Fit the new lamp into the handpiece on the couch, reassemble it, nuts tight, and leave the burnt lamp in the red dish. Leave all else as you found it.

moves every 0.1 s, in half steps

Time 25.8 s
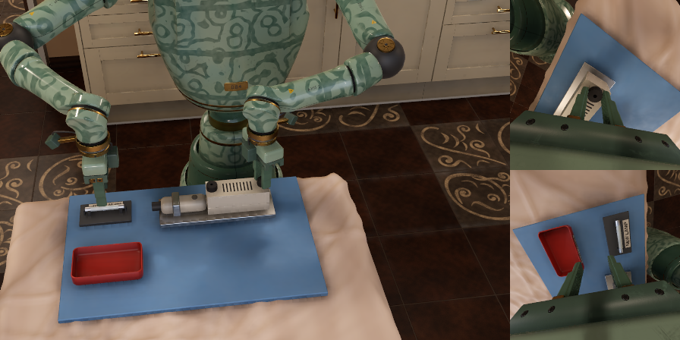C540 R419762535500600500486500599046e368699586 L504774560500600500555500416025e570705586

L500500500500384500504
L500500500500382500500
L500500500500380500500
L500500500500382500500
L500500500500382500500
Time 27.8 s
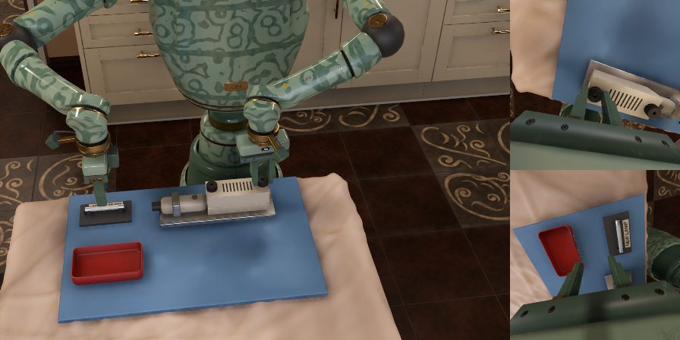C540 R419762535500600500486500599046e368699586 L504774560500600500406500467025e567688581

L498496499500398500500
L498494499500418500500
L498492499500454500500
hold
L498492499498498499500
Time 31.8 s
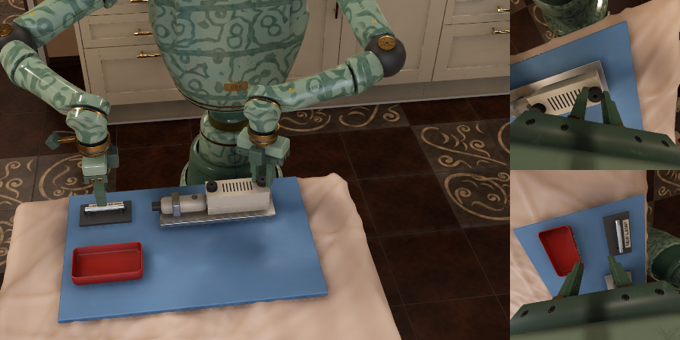C540 R419762535500600500486500599046e368699586 L504774560500600500595500469024e571704586

L500498500501384498500
L500498500501382498500
L500498500500382500500
L500498500498384499500
L500498500500382500500
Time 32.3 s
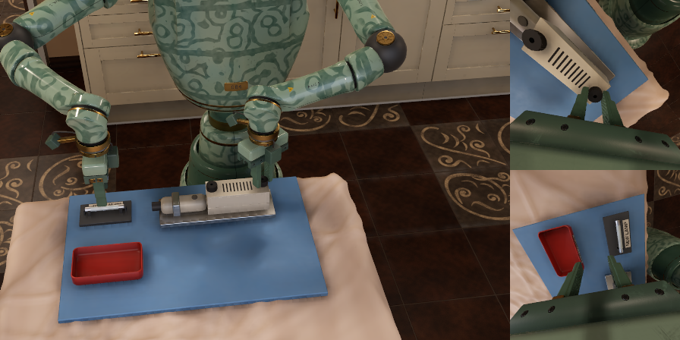C540 R419762535500600500486500599046e368699586 L504774560500600500570500571024e570700585

L498498499500382500500
L498498499500384500500
L498498499500380500500
L498498499500382500500
L498498499500382500500
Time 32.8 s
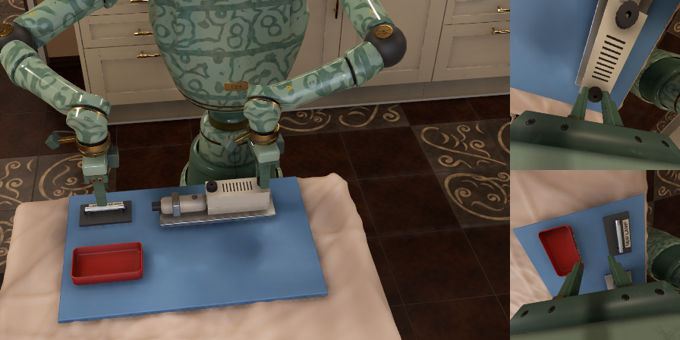C540 R419762535500600500486500599046e368699586 L504774560500600500466500594024e569696583

L498498499500384500500
L498498499500380500500
L498498499500380500500
L498498499500384500500
L498498499500382500500
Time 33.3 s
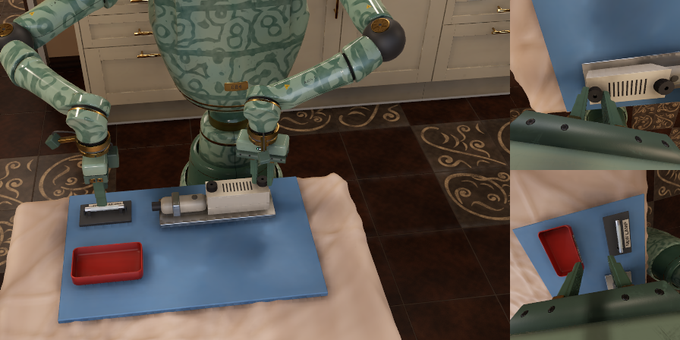C540 R419762535500600500486500599046e368699586 L504774560500600500401500512024e568691582

L498496499498380499500
L498496499498384499500
L498494499499400502500
L496492500499418502500
L496492500500452500500
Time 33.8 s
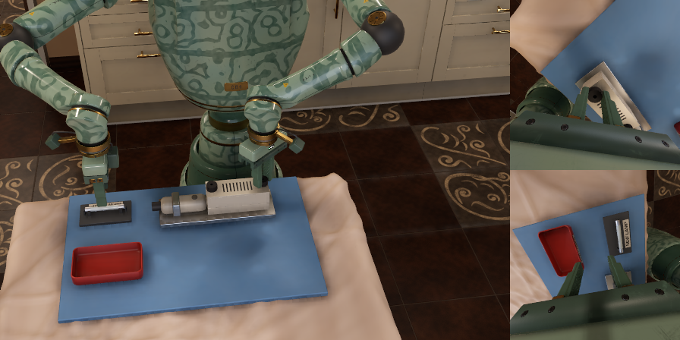C540 R419762534500600500486500599046e368699586 L504774560500600500435500424024e566687581

hold
hold
L498492499
L498492499499506502510
L498494499497532501500
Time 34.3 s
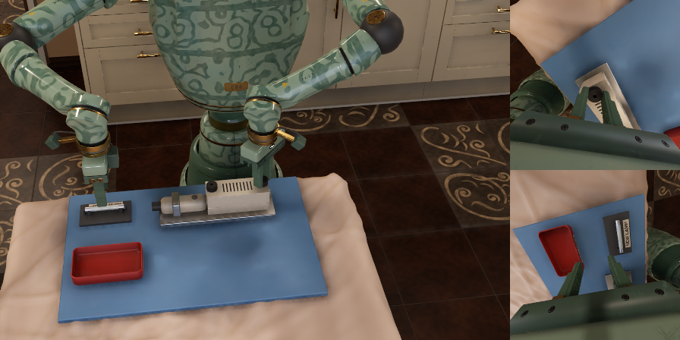C540 R419762534500600500486500599046e368698586 L504773560500600500440500420034e566686581

L499500502498562499500
L501504503500586500500
L500502500500600500500
L502502501500606500500
L500500500500608500500
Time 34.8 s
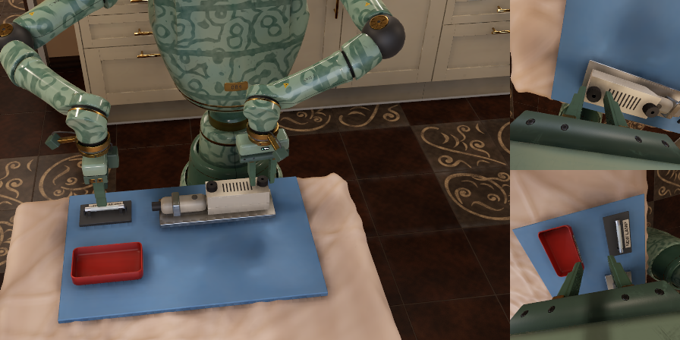C540 R419762535500600500486500599046e368699586 L504773560500600499402500478034e568690582

L501500503500608500500
L500498500500606500500
L500500500500608500500
L500500500500608500500
L501500503500608500500e501508503
